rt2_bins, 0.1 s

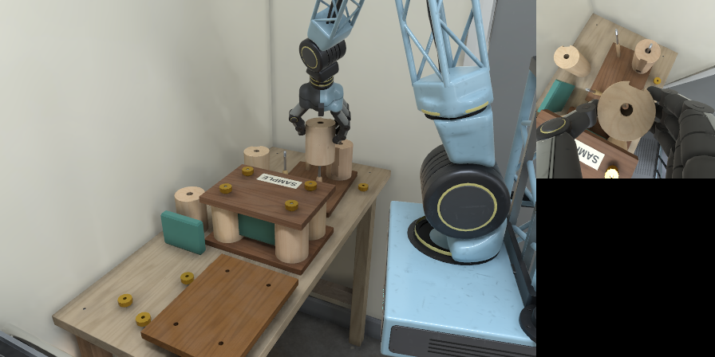R 375 -446 254, 7 -44 -89, -99 -16 0, 77, tips 0 -50 176, 30 42 178, 0 51 178, -30 44 178. Base. Camera 197 785 754, 23 -85 -47, -97 -25 -3

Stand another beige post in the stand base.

0 128 128 125 128 128 128 150 128 128 128 128 128 128 128 128 128 128 128 128 128 128 128
